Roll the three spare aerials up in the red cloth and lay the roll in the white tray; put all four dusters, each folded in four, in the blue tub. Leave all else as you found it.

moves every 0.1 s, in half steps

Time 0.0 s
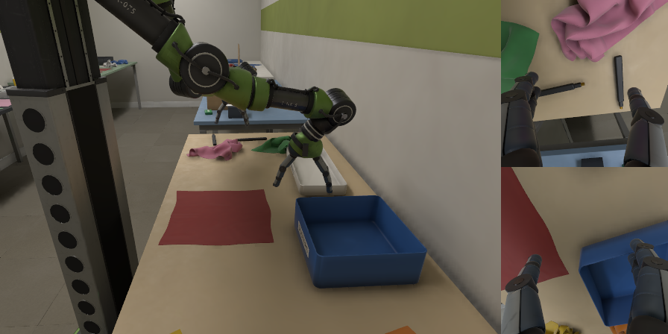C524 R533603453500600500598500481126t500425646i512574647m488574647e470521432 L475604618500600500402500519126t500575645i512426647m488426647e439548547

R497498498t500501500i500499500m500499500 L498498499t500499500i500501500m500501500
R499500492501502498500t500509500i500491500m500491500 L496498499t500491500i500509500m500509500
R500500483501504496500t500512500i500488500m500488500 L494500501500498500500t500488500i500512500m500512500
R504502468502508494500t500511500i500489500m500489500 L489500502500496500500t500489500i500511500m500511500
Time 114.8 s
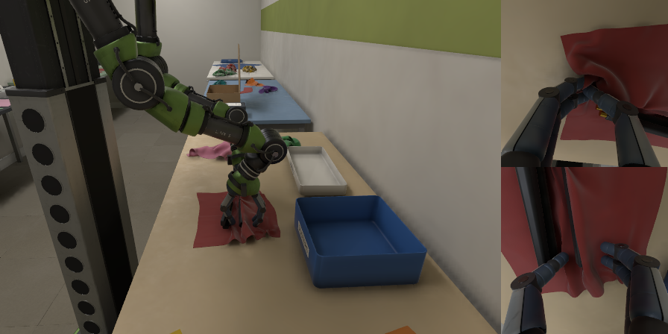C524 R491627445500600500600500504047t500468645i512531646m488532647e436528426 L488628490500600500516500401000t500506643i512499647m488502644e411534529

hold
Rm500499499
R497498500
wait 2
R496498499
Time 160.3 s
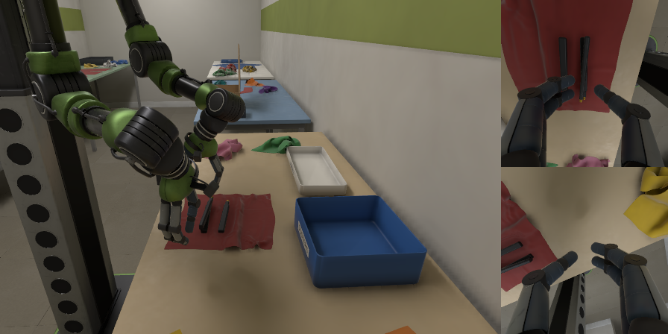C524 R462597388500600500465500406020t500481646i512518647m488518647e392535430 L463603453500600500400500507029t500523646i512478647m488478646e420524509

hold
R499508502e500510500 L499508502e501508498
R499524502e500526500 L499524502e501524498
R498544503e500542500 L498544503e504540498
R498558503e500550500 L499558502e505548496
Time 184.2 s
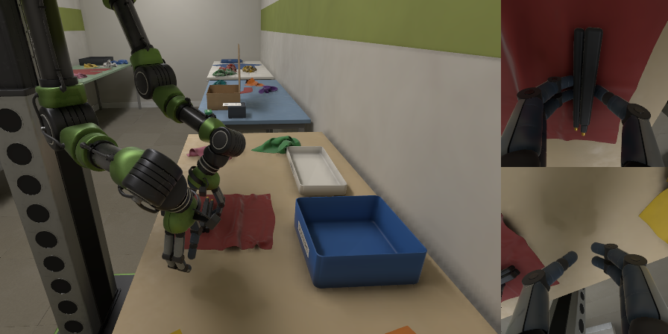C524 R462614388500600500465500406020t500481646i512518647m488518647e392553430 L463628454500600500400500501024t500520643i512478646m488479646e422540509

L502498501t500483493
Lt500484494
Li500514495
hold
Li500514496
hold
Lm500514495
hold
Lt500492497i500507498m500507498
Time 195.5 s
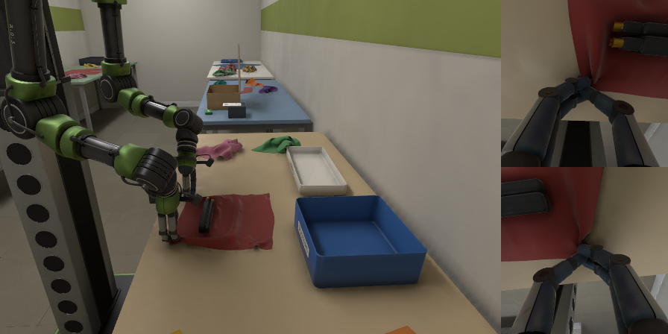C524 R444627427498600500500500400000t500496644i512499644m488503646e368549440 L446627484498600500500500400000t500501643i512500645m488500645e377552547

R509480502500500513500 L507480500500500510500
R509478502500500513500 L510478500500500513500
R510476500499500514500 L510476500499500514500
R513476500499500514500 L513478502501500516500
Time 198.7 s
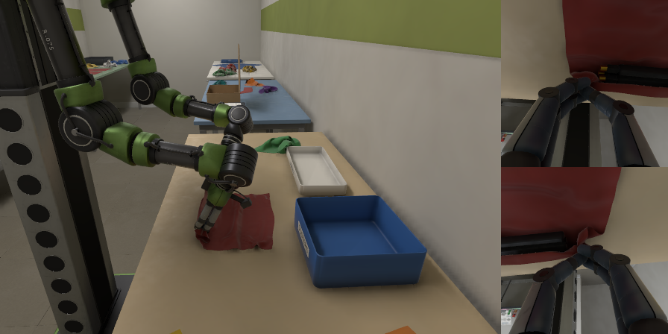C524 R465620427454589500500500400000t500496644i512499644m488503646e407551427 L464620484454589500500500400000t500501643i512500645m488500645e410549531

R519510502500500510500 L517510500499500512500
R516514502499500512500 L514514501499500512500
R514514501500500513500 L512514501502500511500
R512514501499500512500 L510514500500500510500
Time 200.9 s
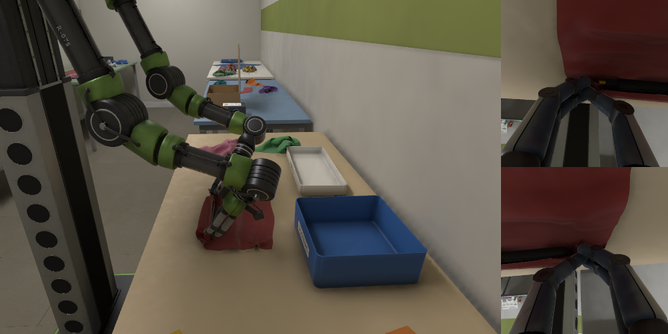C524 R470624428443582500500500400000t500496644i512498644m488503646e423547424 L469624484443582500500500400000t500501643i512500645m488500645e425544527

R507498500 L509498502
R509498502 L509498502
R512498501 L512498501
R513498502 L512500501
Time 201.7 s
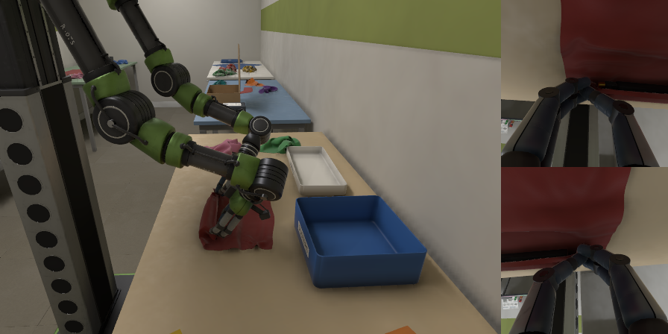C524 R474624428443582500500500400000t500496644i512498644m488503646e427546424 L473624484443582500500500400000t500501643i512500645m488500645e430541526

R504498501 L504498501
L503498502
R502498501
hold
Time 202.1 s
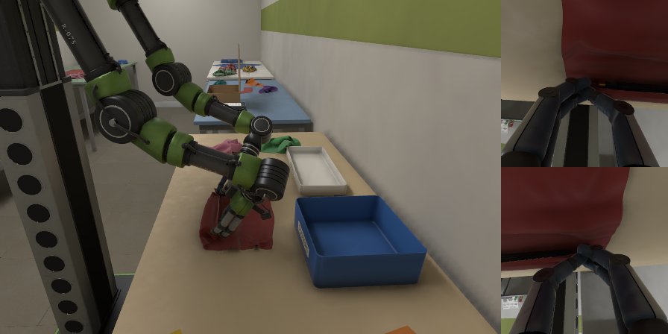C524 R475624428443582500500500400000t500496644i512498644m488503646e428546424 L473624484443582500500500400000t500501643i512500645m488500645e431541526

hold
hold
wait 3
L496498502
hold
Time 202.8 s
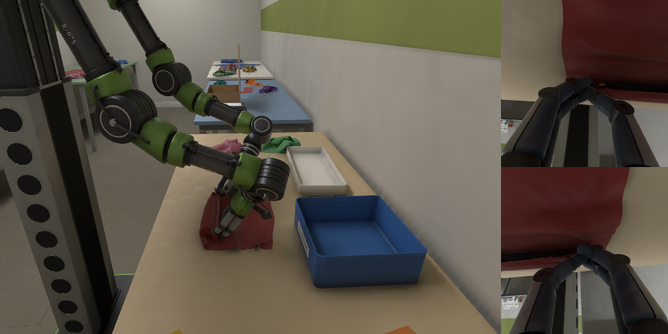C524 R475624428443582500500500400000t500496644i512498644m488503646e428545424 L473624484443582500500500400000t500501643i512500645m488500645e431541526

hold
hold
R499498502 L500498500
R502498501 L502498501
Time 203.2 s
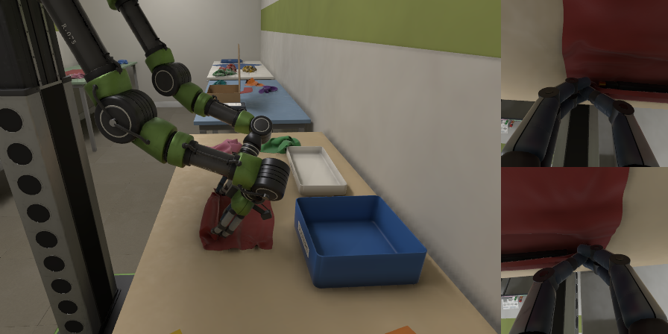C524 R475624428443582500500500400000t500496644i512498644m488503646e428545424 L473624484443582500500500400000t500501643i512500645m488500645e431541526

R504500501 L504500501
R506500502 L506500502
R509500502 L509500502
R510500503 L510500503
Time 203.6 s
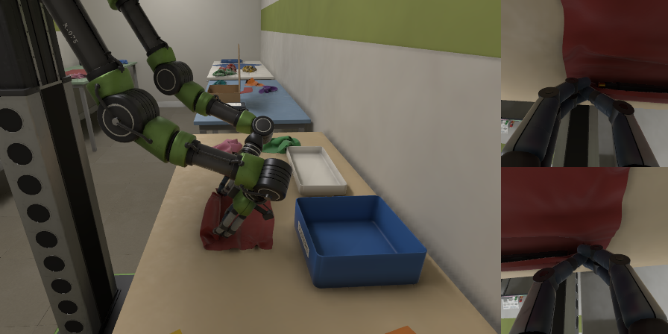C524 R477624428443582500500500400000t500496644i512498644m488503646e429545424 L475624484443582500500500400000t500501643i512500645m488500645e432540526

R512500501 L510500503
R509502502 L510502503
R507502500 L507504500
R506504502 L506504502
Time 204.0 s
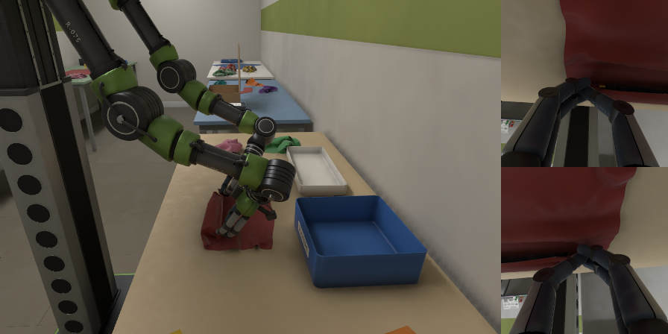C524 R478625428442582500500500400000t500496644i512498644m488503646e432544423 L476625484443582500500500400000t500501643i512500645m488500645e435538525

R504504501 L504504501500500500500
hold
hold
hold
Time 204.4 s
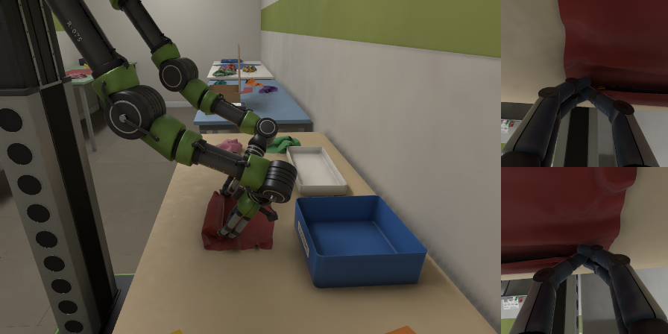C524 R479626428443582500500500400000t500496644i512498644m488503646e433543423 L477626484443582500500500400000t500501643i512500645m488500645e437537524

hold
R498498499i500484491 L498498503t500480487i500517490m500517490
R498498496t500515491i500493495m500488493 L498498506t500489492i500509494m500509494
R499498494t500497498i500509500m500505498 L498498509t500507500i500492500m500492500
R498498493t500484501i500515501m500515500 L498498509t500520502i500481501m500481501
R498498493t500480503i500517502m500518501 L498498509t500520503i500481502m500480502
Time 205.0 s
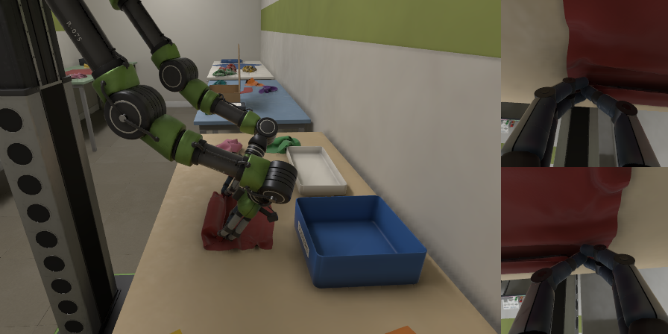C524 R479626427443582500500500400000t500493643i512505644m488506645e434543423 L477626485443582500500500400000t500506642i512494645m488495645e437537525

R498498493t500482503i500516503m500517502 L498498509i500485502
R498498493t500493501m500508501 L496498509
L496500509
R498498496t500501500
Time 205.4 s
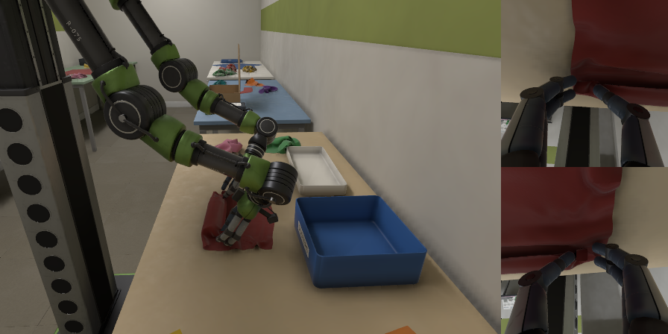C524 R479626426443582500500500400027t500477645i512520647m488521647e434543422 L477626486443582500500500400025t500522645i512480647m488479647e436538526

Ri500501500
L499498502
hold
hold
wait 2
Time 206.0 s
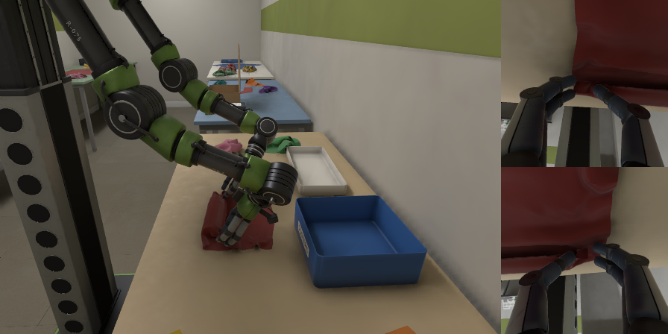C524 R479626425443582500500500400026t500478646i512521647m488521647e434543422 L477626487443582500500500400026t500522645i512480647m488479647e437538526

R500494500500500497500 L498494503
R504490498501500496500 L501492506500500497500
R506482495502500491500 L502486507500500493500
R508478493501500488500 L506482509500500490500
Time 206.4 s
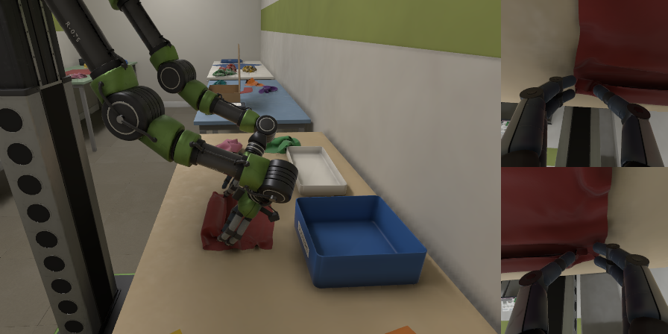C524 R480624425445584500500500400026t500478646i512521647m488521647e433543422 L478625487445583500500500400026t500522645i512480647m488479647e435539526

R506474489499502484500 L507478510500500487500
R505474486498506483500 L506476512500498487500
R502476481496510482500 L503476512501496486500
R498480479493514482500 L500478513502494484500
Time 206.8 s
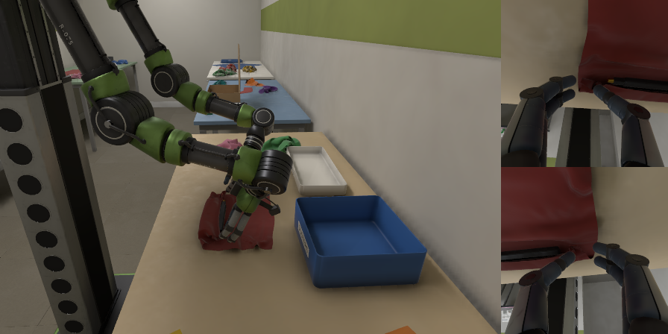C524 R481620422453589501497499400026t500478646i512521647m488521647e426546422 L479621489451587500501500400026t500522645i512480647m488479647e429542529

R496482479493516482500 L496480512502494484500
R496484479493518482500 L494482511503494482500
R496484479493518482500 L494484511503492482500
R494484478495518484500 L494484511503492482500
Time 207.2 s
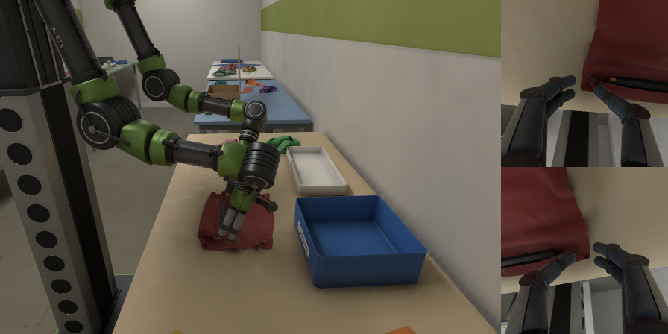C524 R481618419463593502486496401026t500478646i512521647m488521647e418549423 L479618491460592499505502400026t500522645i512480647m488479647e420546531

R494484478495516484500 L493484512502492484500
R496484479493516482500 L492484511502492484500
R496484479492516484500 L492484511502492484500
R496484479492518484500 L494484511505492484500
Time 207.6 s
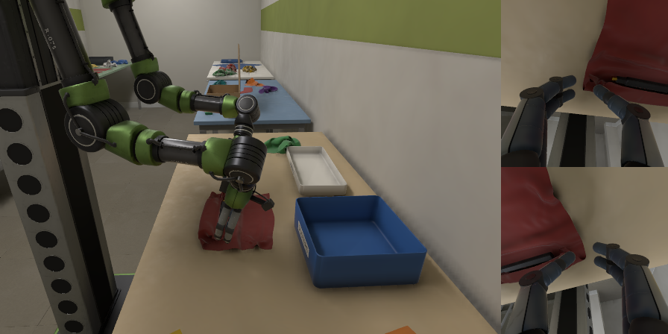C524 R481616415472596501477494403026t500478646i512521647m488521647e412550424 L478616492469595499510502401026t500522645i512480647m488479647e412549533

R494486481494516485500 L494484511504494485500
R494488481495514486500 L494486508502494487500
R496488485495512486500 L495488506501496488500
R497490488496510489500 L495490506503496490500
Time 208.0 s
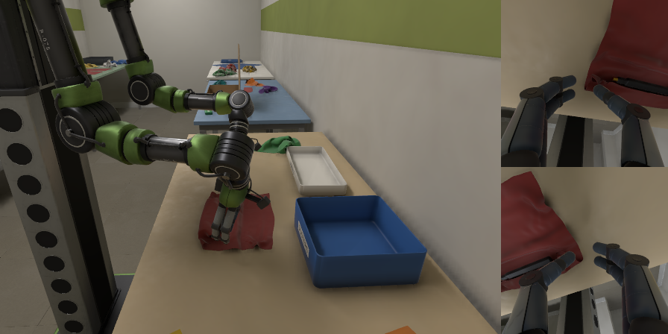C524 R481614412480598501468494405026t500478646i512521647m488521647e406551425 L478614494476597500514503401026t500522645i512480647m488479647e407550535

R497492490496508492500 L498492506502496491500
R498494493498506493500 L496494505
hold
hold
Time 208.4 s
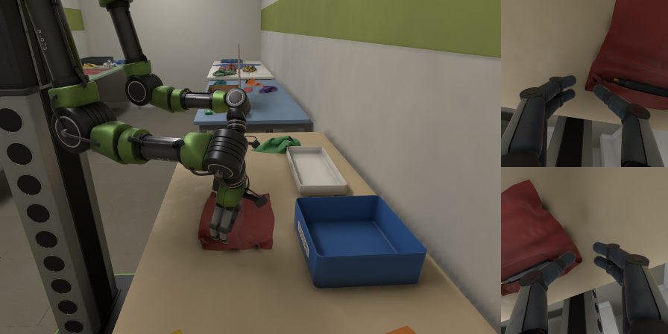C524 R481613411483599500465494407026t500478646i512521647m488521647e404552426 L478613494479598500515503401026t500522645i512480647m488479647e404551535

hold
R500498500 L497498498500504497500t500504501i500495500m500496500
R502498501500498500500 L496498495500508497500t500513501i500487500m500487500
R504498501 L494500491498512496500t500521500i500479500m500479500
R506498502501496498500 L494500485498518496500t500522500i500478500m500478500
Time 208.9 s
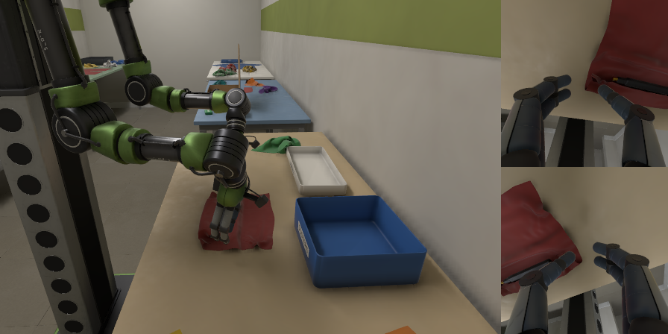C524 R481613411483599500465494406026t500478646i512521647m488521647e404552425 L478613493480598500512503401047t500533646i512469647m488469647e404551535

R509500502500494497500 L492500481496524495500
R509500502501494496500 L491500476498530493500
R512500501501494496500 L490500473496534492500
R513500500501492496500 L490500470496536492500
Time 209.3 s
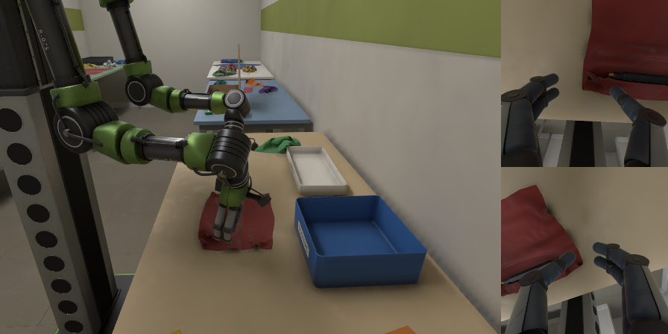C524 R483613411485599500468495405026t500478646i512521647m488521647e405552425 L477613490484599502497501400077t500547646i512454647m488454647e405551534

R514498501501492496500 L488502469496538492500
R514498501501492496500 L488502469496538492500
R513498502501492496500 L487502470496538492500
R513500502501492496500 L487500470494538491500
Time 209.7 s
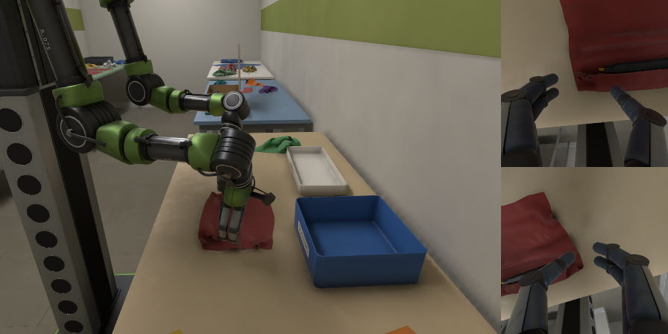C524 R486613411487599500472496404026t500478646i512521647m488521647e407551424 L475614485489599503475500403077t500548646i512454647m488454647e406550533

R513500502501492496500 L488500469494538491500
R514500501501492496500 L488500469496540492500
R514498501501492496500 L488502469496540492500
R514498501501492496500 L487502470496540492500
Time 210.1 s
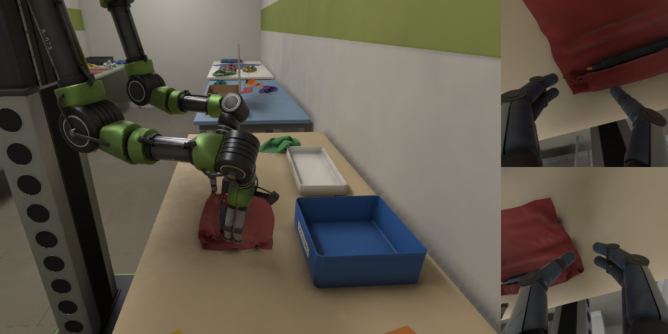C524 R488613411489599499477497403026t500478646i512521647m488521647e409551424 L474614479494600502454499411077t500548646i512454647m488454647e407550531

R514500501500492497500 L487502470496538492500
R514500501500492497500 L488500469496538492500
R514500501501492496500 L490502470496538495500
R513498502501492496500 L493504470498540496500
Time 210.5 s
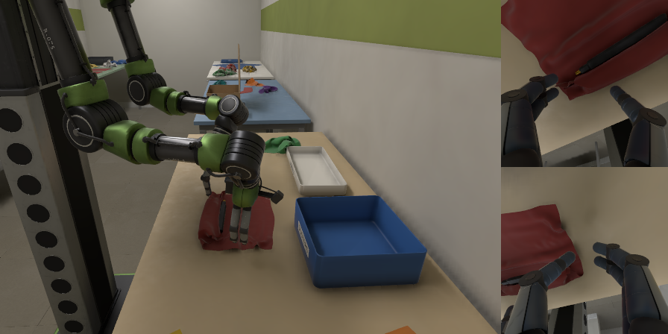C524 R491614411491600499481498402026t500478646i512521647m488521647e411550423 L472615474499600501436500423077t500548646i512454647m488454647e409549529

R513498502501492496500 L493506470498540499500
R514498501501492496500 L493508470498540499500
R514500501501492496500 L496506469498540499500
R514500501501492496500 L494506468500540500500
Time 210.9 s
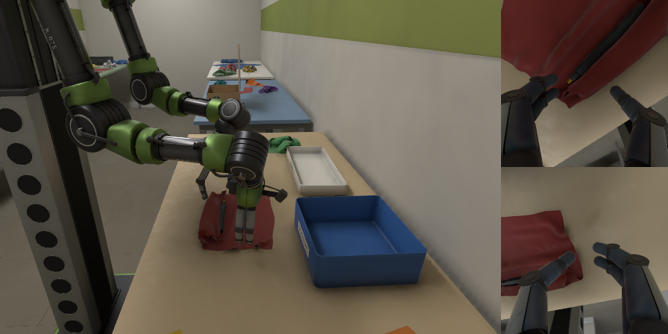C524 R494614411494600499486499401026t500478646i512521647m488521647e413550422 L471616469500600500420500440077t500548646i512454647m488454647e413548525

R513500502501492496500 L496506469500540500500
R515498504499492494500 L493508470500540500500
R515498504499492494500 L493508470500540500500
R513498502501492496500 L494506471500540500500
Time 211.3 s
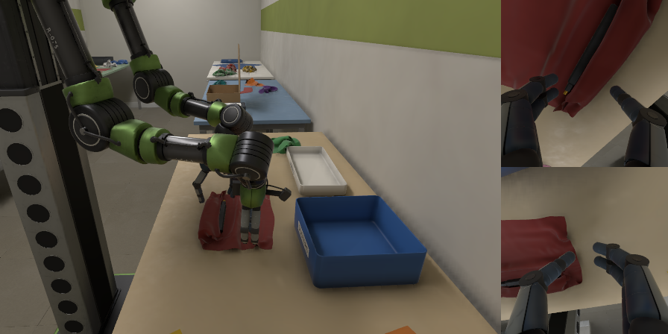C524 R496614411496600499490499400026t500478646i512521647m488521647e415549422 L471617463500600500408500460077t500548646i512454647m488454647e417545519

R514498501501492496500 L494506471500540500500
R514498501501492496500 L496506469500538500500
R514498501 L494506471499536502500
R512500501500494497500 L495506476500532500500
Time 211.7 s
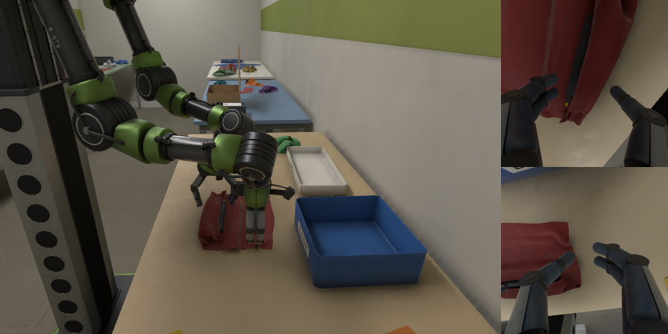C524 R499614411498600500495500400026t500478646i512521647m488521647e417549421 L470619458500600500402500481077t500548646i512454647m488454647e421542514

R509500502500494497500 L496508479500528500500
R506498502 L495512486500524500500
R505498504501496498500 L497516490500518500500
R503498502 L495520496500514500500
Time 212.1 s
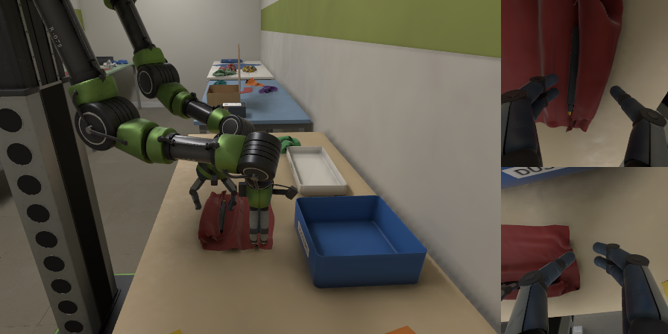C524 R501614411500600500498500400026t500478646i512521647m488521647e419548421 L470621455500600500400500496077t500548646i512454647m488454647e424540509

L497514498
L497508500
hold
hold
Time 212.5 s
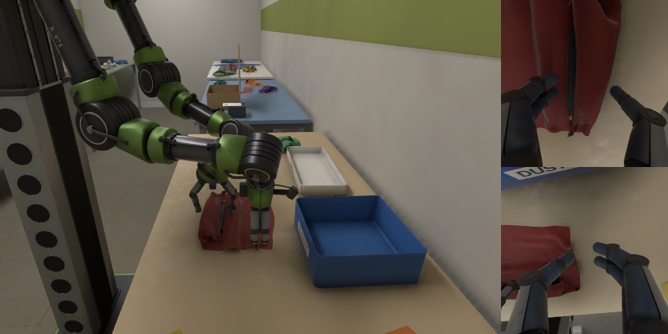C524 R501614411500600500498500400026t500478646i512521647m488521647e419548421 L470623455500600500400500499077t500548646i512454647m488454647e425539508

R499498502498500499500
hold
hold
L499508502
L497518500
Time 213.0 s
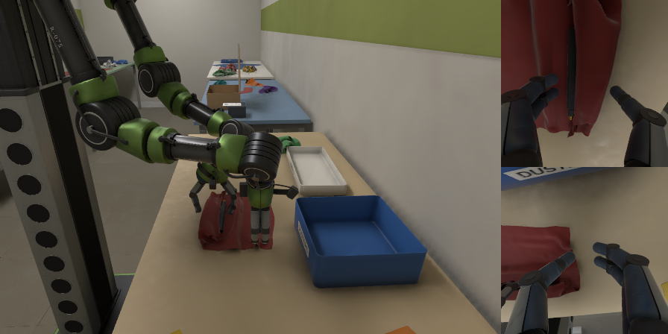C524 R501614411500600500498500400026t500478646i512521647m488521647e419548421 L470623455500600500400500499077t500548646i512454647m488454647e425538508

L496524502
L496522502
L498516503
hold
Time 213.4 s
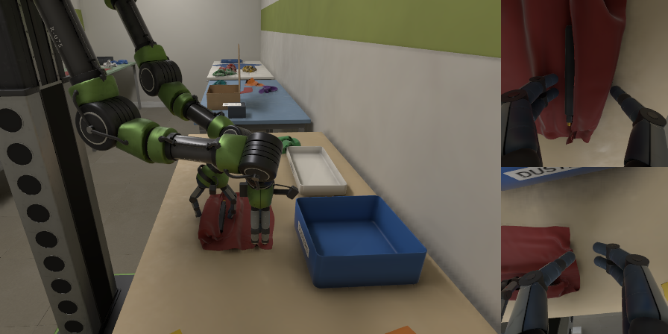C524 R501614411500600500498500400026t500478646i512521647m488521647e419548421 L470627455500600500400500499077t500548646i512454647m488454647e427537507

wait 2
L497498500
hold
Lt500492500i500508500m500508500
L494498501t500489500i500511500m500512500
